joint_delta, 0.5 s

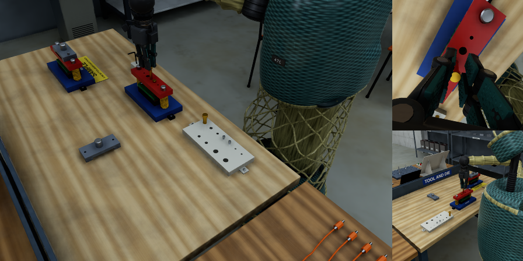R joints 107 68 85 125 -79 -96 138, 576 -304 992, 0 -1 -100, -98 -18 0, 15. Torso joints 561. Base. Camera 1162 624 1632, -50 -56 -67, -75 66 1

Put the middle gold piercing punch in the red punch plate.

R494502492504490511500485 B500500500
